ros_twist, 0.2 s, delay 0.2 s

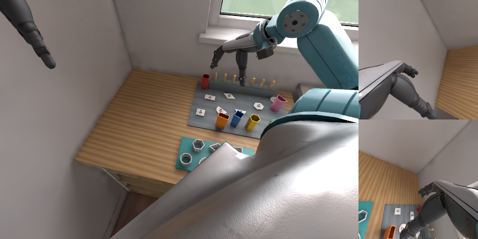R 300 -430 345, 0 0 -100, 100 0 0, 96, tips 15 -12 123, 21 106 124, 4 106 125. L 472 -27 499, 0 0 -100, -100 0 0, 96, tips 15 12 123, 21 -106 124, 4 -106 125. Base. Head -40 54. Camera 81 -47 661, 45 -38 -81, -64 -77 0

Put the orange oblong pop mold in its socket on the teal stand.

right_twist: {linear: {x: -0.017, y: -0.053, z: -0.141}, angular: {x: 0.00, y: 0.00, z: 0.33}}
right_gripper: {position: 0.084}
right_thumb: {thumb_x: 0.000, thumb_y: 0.044, thumb_z: 0.003}
right_index: {index_x: 0.000, index_y: -0.047, index_z: 0.003}
right_middle: {middle_x: 0.000, middle_y: -0.047, middle_z: 0.000}
left_twist: {linear: {x: 0.000, y: 0.000, z: 0.000}, angular: {x: 0.00, y: 0.00, z: 0.00}}
left_gripper: {position: 0.096}
left_thumb: {thumb_x: 0.000, thumb_y: 0.000, thumb_z: 0.000}
left_index: {index_x: 0.000, index_y: 0.000, index_z: 0.000}
left_middle: {middle_x: 0.000, middle_y: 0.000, middle_z: 0.000}
cmd_vel: {linear: {x: 0.000, y: 0.000}, angular: {z: 0.00}}
head: {pan: 0.00, tilt: 0.00}
